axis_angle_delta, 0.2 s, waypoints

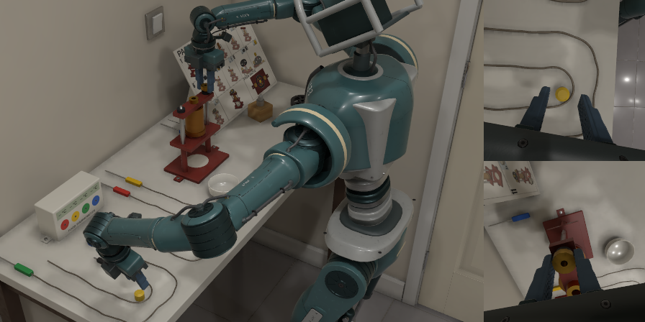R 544 -121 1093, 0 0 -100, -100 6 0, 27. L 344 470 914, -6 -34 -94, -99 17 0, 40. Base. Camera -448 1280 2021, 43 -70 -57, -85 -52 0

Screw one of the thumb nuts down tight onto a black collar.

right position: 0.1 -0.1 0.0; rotation: -0.01 -0.01 1.00 0.5; gripper: 3.8
left position: 0.0 0.0 0.0
base: 0.0 0.0 0.0
